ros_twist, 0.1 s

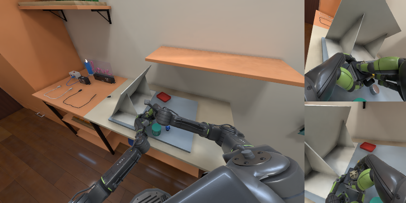R 518 -200 97, 48 42 -77, 67 -75 0, 23, tips 15 19 124, 15 71 126, 6 43 74, -10 40 66, -21 39 60. L 508 -186 56, 48 -77 -42, -85 -53 1, 60, tips 15 -11 124, 24 -87 125, 6 -86 126, -10 -43 56, -22 -42 51. Base. Head -25 42. Camera 98 -37 608, 67 -31 -67, -42 -91 0

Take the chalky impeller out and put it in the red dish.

right_twist: {linear: {x: 0.000, y: 0.000, z: 0.000}, angular: {x: 0.00, y: 0.00, z: 0.00}}
right_gripper: {position: 0.017}
right_thumb: {thumb_x: 0.001, thumb_y: 0.022, thumb_z: 0.000}
right_index: {index_x: 0.000, index_y: -0.016, index_z: 0.000}
right_middle: {middle_x: 0.000, middle_y: 0.000, middle_z: 0.000}
right_ring: {ring_x: 0.000, ring_y: 0.000, ring_z: 0.000}
right_little: {little_x: 0.000, little_y: 0.000, little_z: 0.000}
left_twist: {linear: {x: 0.000, y: 0.000, z: 0.000}, angular: {x: 0.00, y: 0.00, z: 0.00}}
left_gripper: {position: 0.046}
left_thumb: {thumb_x: 0.000, thumb_y: 0.000, thumb_z: 0.000}
left_index: {index_x: 0.000, index_y: 0.000, index_z: 0.000}
left_middle: {middle_x: 0.000, middle_y: 0.000, middle_z: 0.000}
left_ring: {ring_x: 0.000, ring_y: 0.000, ring_z: 0.000}
left_little: {little_x: 0.000, little_y: 0.000, little_z: 0.000}
cmd_vel: {linear: {x: 0.000, y: 0.000}, angular: {z: 0.00}}
head: {pan: 0.00, tilt: 0.00}
